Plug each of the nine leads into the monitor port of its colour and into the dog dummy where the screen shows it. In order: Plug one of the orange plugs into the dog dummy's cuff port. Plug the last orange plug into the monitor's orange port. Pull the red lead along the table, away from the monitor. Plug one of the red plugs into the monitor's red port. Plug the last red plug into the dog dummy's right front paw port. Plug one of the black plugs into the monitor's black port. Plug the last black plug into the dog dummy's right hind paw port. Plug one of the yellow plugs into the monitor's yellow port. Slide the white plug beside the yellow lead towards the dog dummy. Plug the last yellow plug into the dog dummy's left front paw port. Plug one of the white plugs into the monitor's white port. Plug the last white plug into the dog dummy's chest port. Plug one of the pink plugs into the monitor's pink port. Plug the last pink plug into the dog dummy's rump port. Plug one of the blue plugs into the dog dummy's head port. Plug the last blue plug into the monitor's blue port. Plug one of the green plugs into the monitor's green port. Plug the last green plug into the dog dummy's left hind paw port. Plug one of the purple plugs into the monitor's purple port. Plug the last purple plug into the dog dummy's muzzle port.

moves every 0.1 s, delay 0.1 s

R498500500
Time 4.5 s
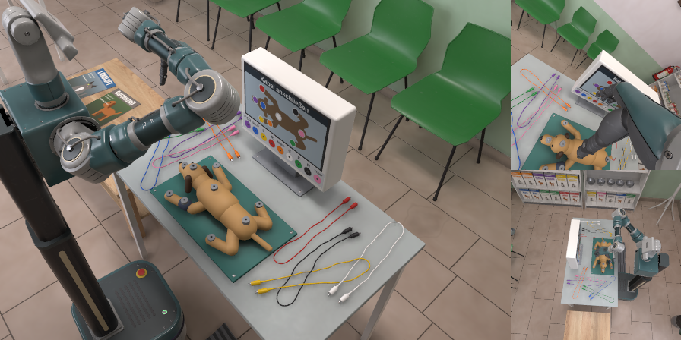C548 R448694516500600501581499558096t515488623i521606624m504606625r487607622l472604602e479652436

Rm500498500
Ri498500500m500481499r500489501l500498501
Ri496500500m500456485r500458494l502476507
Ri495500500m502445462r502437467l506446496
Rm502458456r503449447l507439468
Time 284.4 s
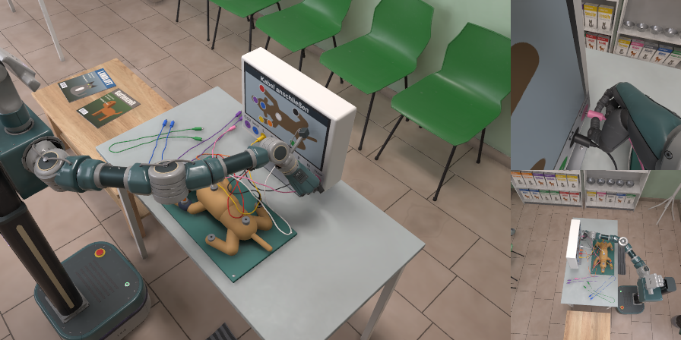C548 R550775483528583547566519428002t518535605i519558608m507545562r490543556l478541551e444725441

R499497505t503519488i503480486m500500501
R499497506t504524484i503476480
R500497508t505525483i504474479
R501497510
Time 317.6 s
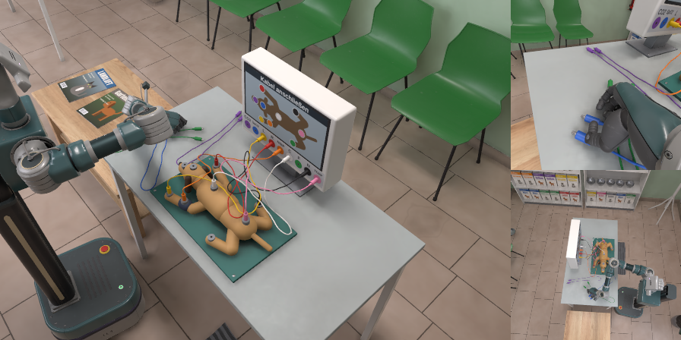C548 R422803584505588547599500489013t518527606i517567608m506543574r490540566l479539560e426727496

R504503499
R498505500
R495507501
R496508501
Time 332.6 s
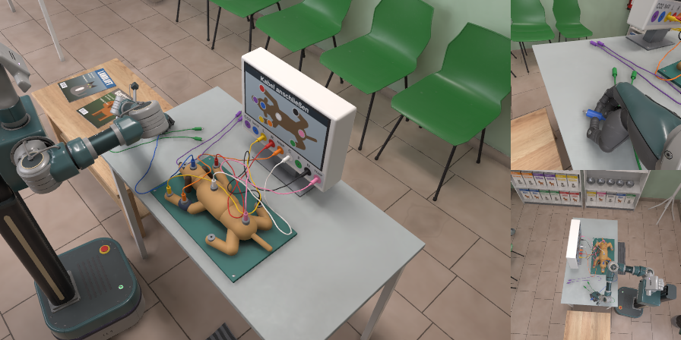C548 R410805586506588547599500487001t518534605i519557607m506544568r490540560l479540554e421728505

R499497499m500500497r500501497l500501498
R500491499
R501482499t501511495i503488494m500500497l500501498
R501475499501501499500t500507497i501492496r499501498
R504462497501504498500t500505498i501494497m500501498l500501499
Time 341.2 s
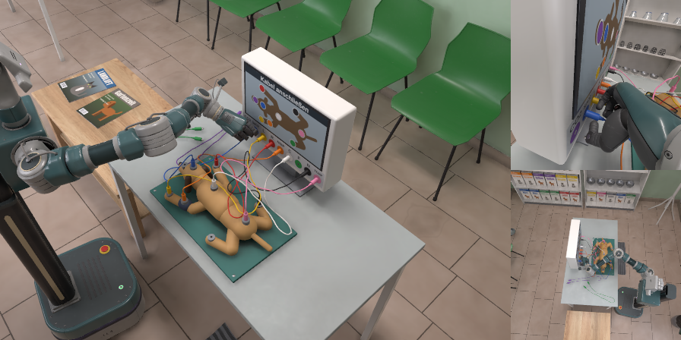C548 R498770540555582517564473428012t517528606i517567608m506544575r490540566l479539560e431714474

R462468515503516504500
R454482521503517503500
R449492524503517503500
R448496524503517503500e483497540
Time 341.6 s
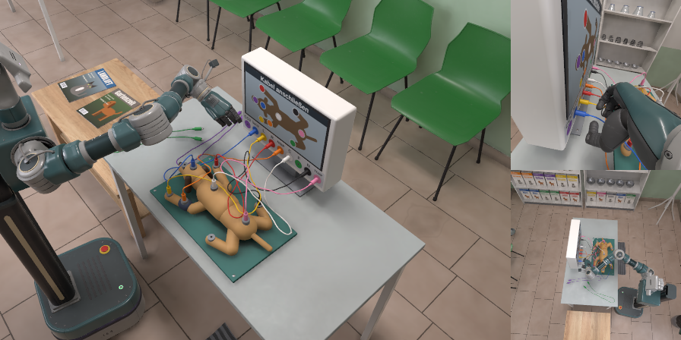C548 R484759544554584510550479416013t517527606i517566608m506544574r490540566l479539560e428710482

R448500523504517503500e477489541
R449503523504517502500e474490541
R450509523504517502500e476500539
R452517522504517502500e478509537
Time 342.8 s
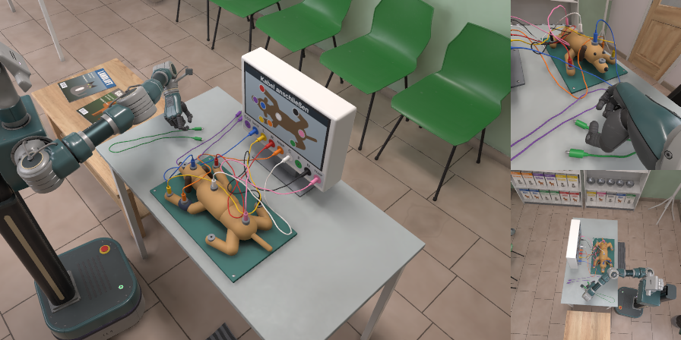C548 R439789564547588490483498401013t517527606i517566608m506544574r490540566l479539560e409727518

R497512500e498514504
Re499504501
hold
hold
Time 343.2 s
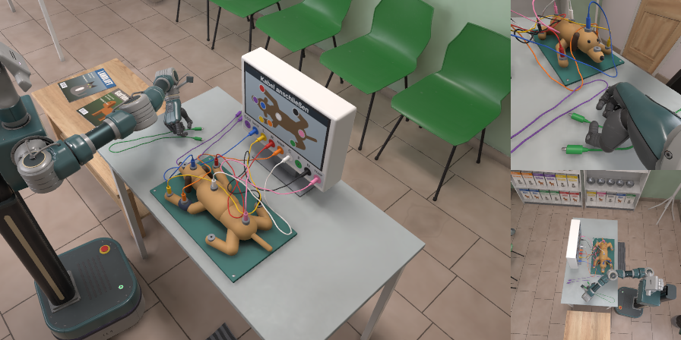C548 R438796565546588489478500403013t517527606i517566608m506544574r490540566l479539560e409733519

R499500500
hold
R503502499
R510504498500501500500
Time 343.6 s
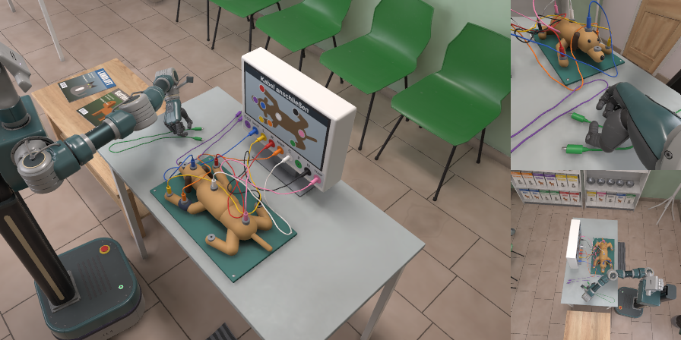C548 R439796565546588489478500402013t517527606i517566608m506544574r490540566l479539560e409733519

R515509497500502500500
R517513497500502500500
R513516497e498525500
R506516498501501500500
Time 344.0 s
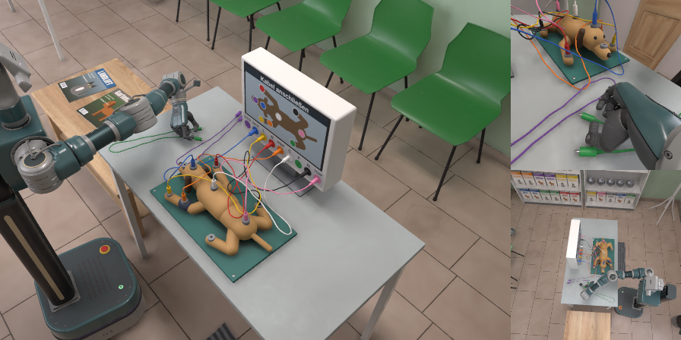C548 R445801564546588488476499403013t517527606i517566608m506544574r490540566l479539560e408740520

R501514498
R499509499
R498506500
R499503500e497508502
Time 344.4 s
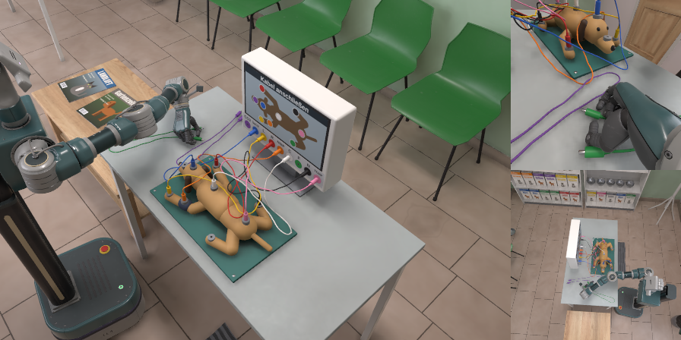C548 R446805564545588488475500403013t517528606i517566608m506544574r490540566l479539560e407744520

hold
R499502499
Rt500504501i500495500
hold
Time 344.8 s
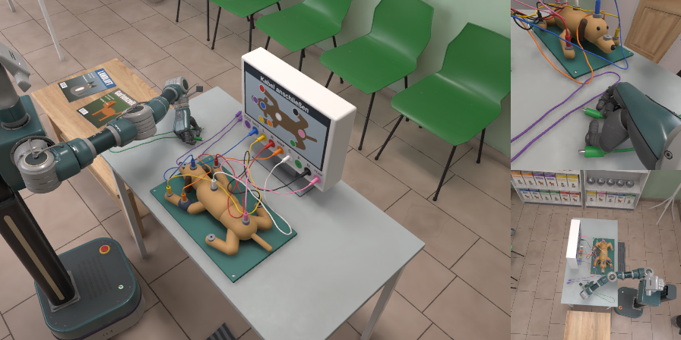C548 R446806564546588488475500403012t518528606i517565608m506544574r490540566l479539560e407745520

hold
Rt500503500i501495500
hold
Rt499502500i500495500
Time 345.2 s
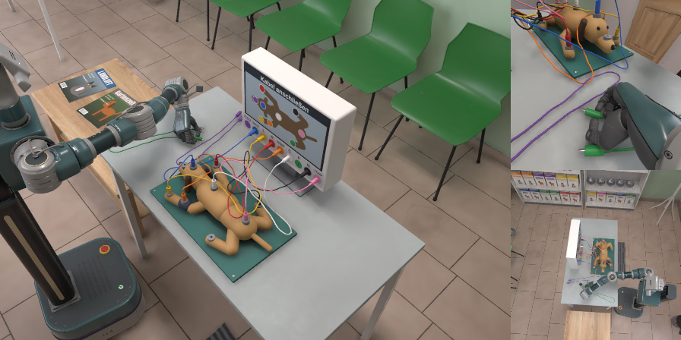C548 R446806564545588488475500403005t518532606i519560608m506544574r490540566l479539560e407745520

Ri499500500
Rt500503498i501496498m500500499r500500499l500500499
Rt501509496i502491495m500500497r500500497l500500497
Rt501514493i503486492l501500497
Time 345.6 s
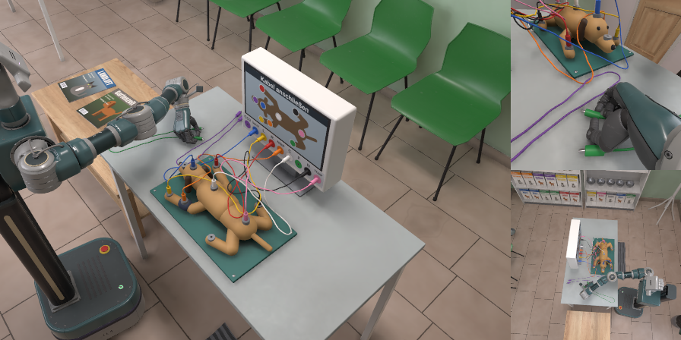C548 R446806564545588488475500403003t518533605i519558607m506544573r490540566l479539559e407745520

Rm500500497r500500497
Rm500500497r500500497l501501497
Ri503487494m500500497
Rm500500497r500500497
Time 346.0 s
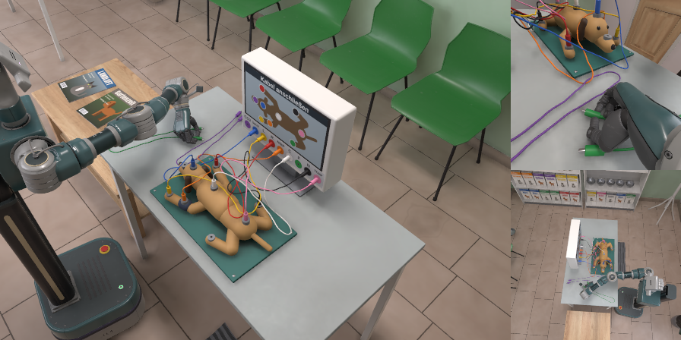C548 R446806564545588488475500403001t519534605i519557606m506544569r490540562l479539556e407745520

Rm500500497r500500497l500500498
R499499499t502520488i504482488m500500497l500500498
R499495499t502523486i505479485m500500497r500501497l500500498
R499488498t502524484i505478484l500501498
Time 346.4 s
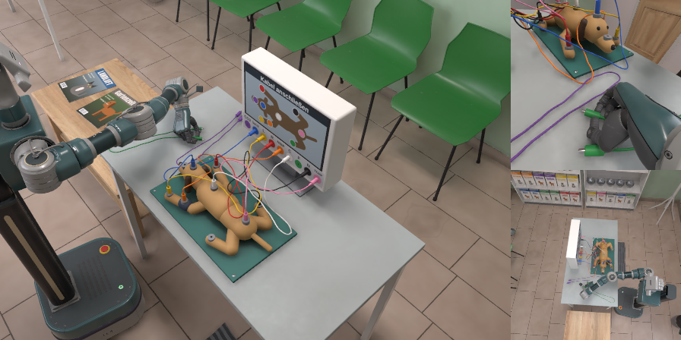C548 R446806564545588488475500403001t519534606i519557607m506544565r491540559l479540553e407745520

R500480498t502521488i504480487m500501498e503482498
R502469496500497499500t502517491i504484490m500501497r499501498l500501498e508471495
R505456494500493499500t501512493i503487493e513462487
R508447490500490499500t501513492m500501499l500501499e516456480
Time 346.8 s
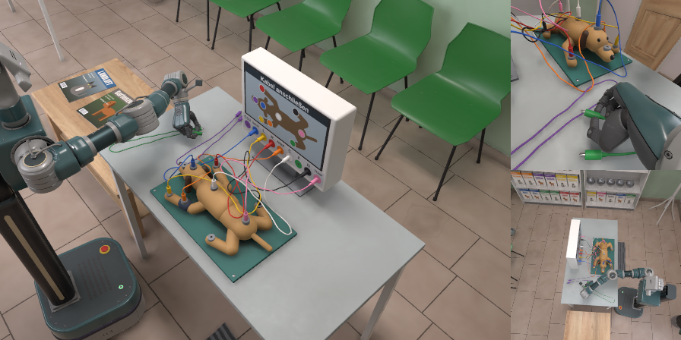C548 R447796563546588490478500402001t518534606i518557608m506545562r490542556l479541551e410737518

R510445488500489499500t501516491i503485491r500502499e514456477
R514447485500489499500t502518489i504483488l500501500e513459473
R521453481501489499500t502518490i504483489e511459471
R528460474501489499500t501513493i502487492e510459467
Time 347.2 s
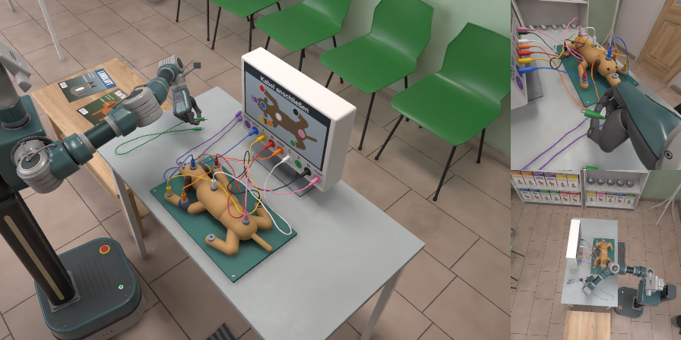C548 R452774558549587498494501400002t518534606i519557608m506546562r490543555l478542550e416719508

R534469468500489498500
R537477465500489499500t501512494i502488493
R540484464501489499500
R541488463501489499500t503512493
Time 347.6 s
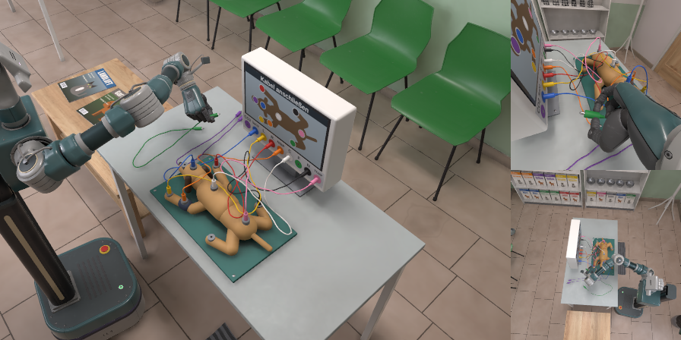C548 R469761543550586508512502401002t517534606i518557608m506546562r490543555l478542550e423703488

R541492463501488498500
R541495463501488498500
R541497462501489499500
R542498462501489499500i502489494
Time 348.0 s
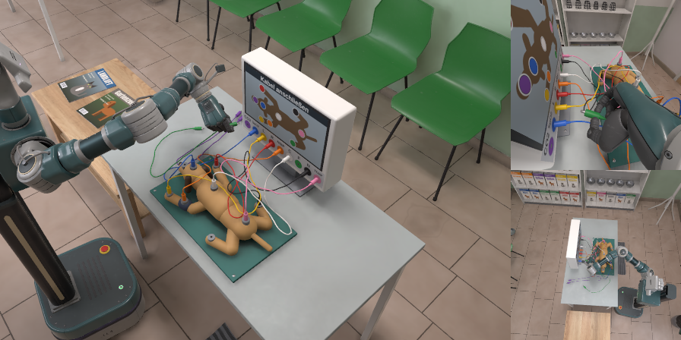C548 R487759528549585518528504404002t518534606i519557608m506546562r490543555l478542550e428702469

R542499462501489499500
R542500463501489498500t502514493i503488493m500500501
R541501463501489498500t502516491i503485491
R541502463502488499500t503518489i504483489
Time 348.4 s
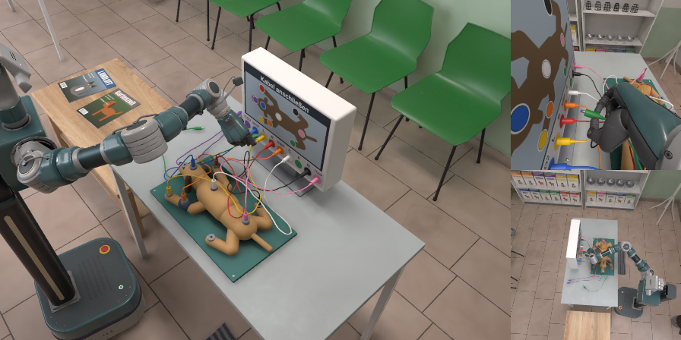C548 R505759513547584527544504410002t518534606i518557608m506546563r490543555l478542550e430704453

R542504462502488499500t503521487i504481487
R541507463502489499500t503523485i505480485e503521471
R540513464501489499500t503525483i505478483
R533521473501489499500
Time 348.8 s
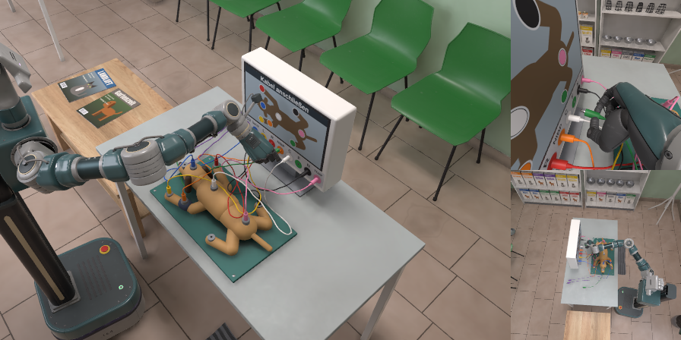C548 R521761500543583535556506418002t518534606i519557608m506546563r490543555l478542550e431709442

R522531486502490499500
R513533499502493499500
R509528505501495499500
R505517506t503523485i505479484
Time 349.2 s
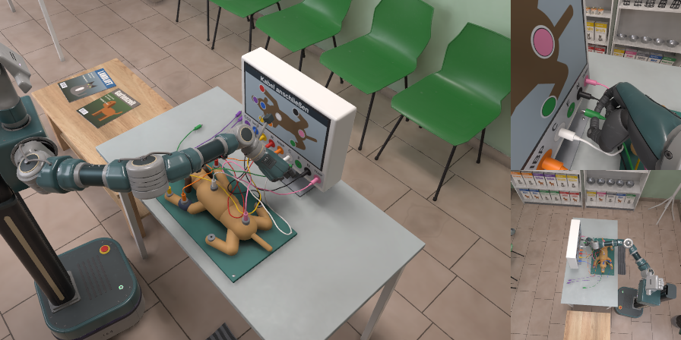C548 R530774495539582542566507425002t518535606i519557608m506546563r490543555l478542550e432718438

R501507503t503519488i504482488m500500499
Rt502515491i503486491m500500498r499501499l500501499
Rt501511494i502489494
R499499500500499500500m501500500l501500500
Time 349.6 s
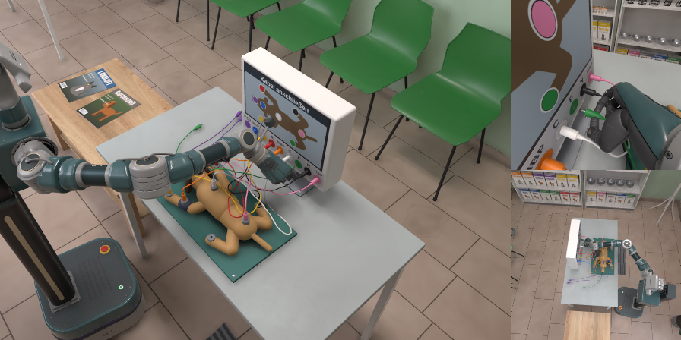C548 R531777496539582543567507426002t518534606i518557608m506546561r490544555l478543550e433720440

Rr500499501l500499501
hold
Rt501513493i503488493
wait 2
R497498501
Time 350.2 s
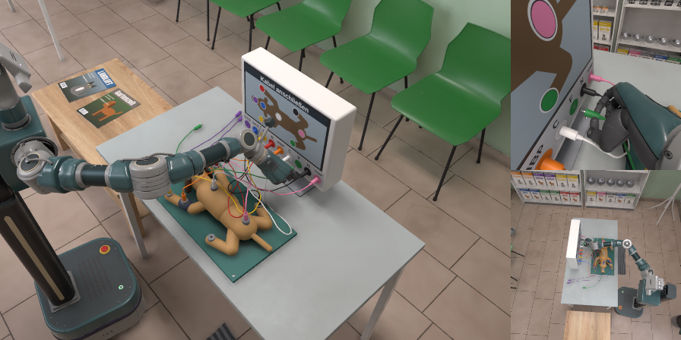C548 R532777496538582543568507427002t518534606i518557608m507546562r490543556l477542550e433721440

hold
hold
hold
R503498501498500502500
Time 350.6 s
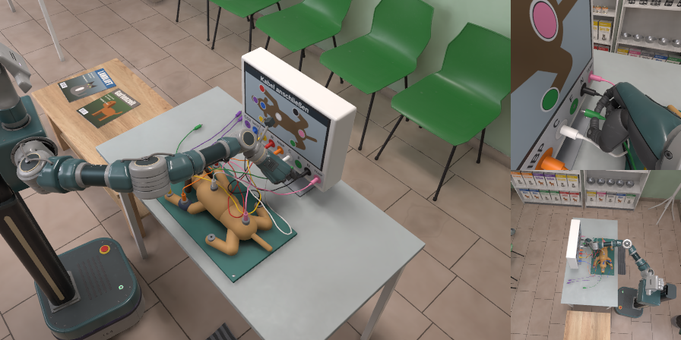C548 R531776496538582543568507427002t518534606i519557608m507546562r490543556l477542550e433720440

R506498502497500503500
R506498503497500503500
R503499503
hold
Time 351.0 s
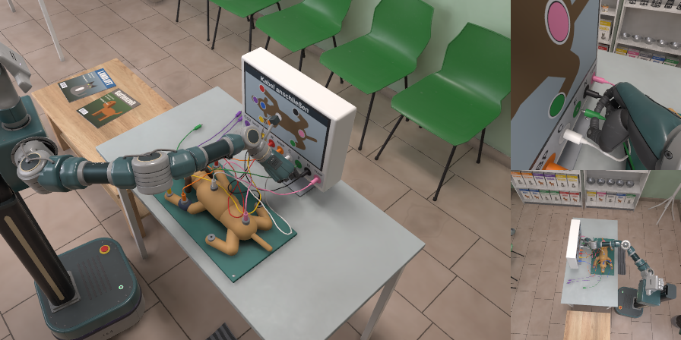C548 R534776497535585540568507427002t518534606i519557608m507546562r490543556l477542550e434721445

hold
R499499500
hold
Rt500512494i502489494l501500500
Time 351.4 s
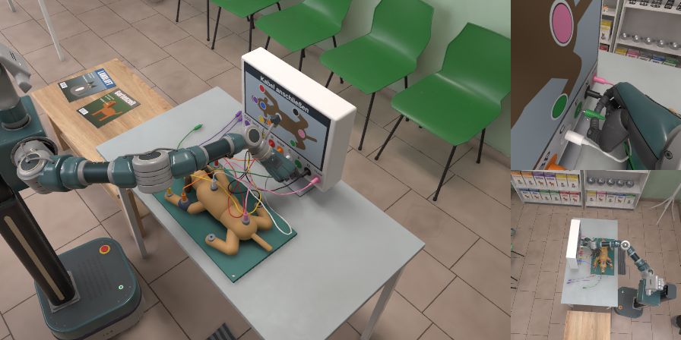C548 R534776497535585540568507427002t518534606i519557608m507546562r490543556l477542550e434721445

R499499501t500511495i502490495
R500500501t501510495m499499501
R501500502t501509496i502491496
R502500503
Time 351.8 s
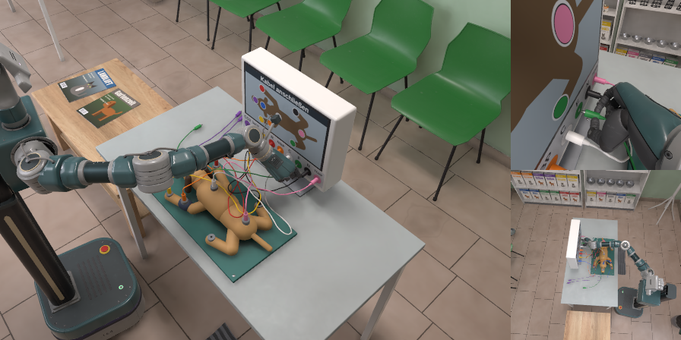C548 R534776497535585540568507427002t518534607i519557608m506545563r490543556l478542550e434721446

R502500503t501510495i501490495
R502500502t501510495i501492495
R501499503t502511494i502491494
R500497504t502513494i502489494
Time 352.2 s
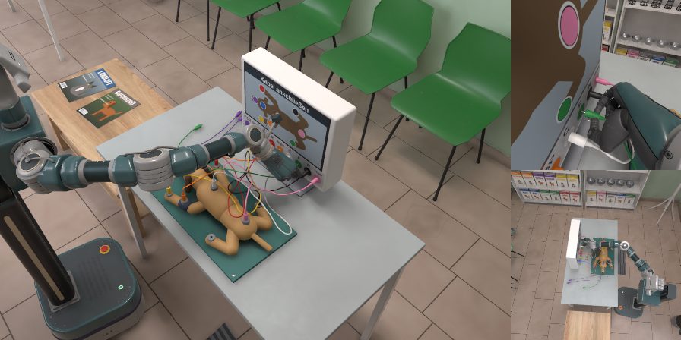C548 R535776497535585540567507426002t517534607i519556608m506545563r490543556l478542550e434722448

R500497505t502514493i502488494
R500497505t502515492i503487493
Rt502517491i502486491
Rt502516491i501485489
